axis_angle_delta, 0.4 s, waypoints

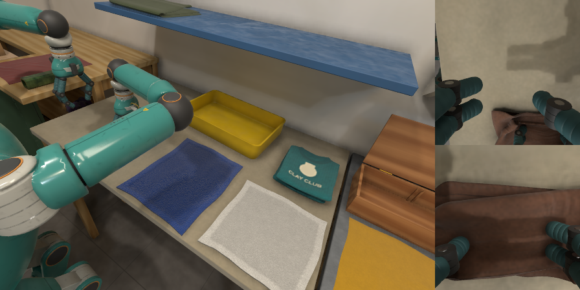R 489 2 823, 1 -1 -100, -100 2 -1, 70, tips 0 -44 145, 12 43 146, -12 43 146. L 406 149 935, 0 -1 -100, 100 1 0, 46, tips 0 32 145, 12 -31 146, -12 -31 147. Base. Camera 71 -613 1342, 68 38 -62, 55 -83 10

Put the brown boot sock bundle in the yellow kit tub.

right position: 0.0 0.0 -0.3; rotation: -0.77 -0.48 0.41 0.1; gripper: 5.1; thumb: 0.0 0.5 0.0; index: 0.0 -0.5 0.0; middle: 0.0 -0.5 0.0
left position: 0.0 0.0 0.0; gripper: 4.6; thumb: 0.0 0.0 0.0; index: 0.0 0.0 0.0; middle: 0.0 0.0 0.0
base: 0.0 0.0 0.0
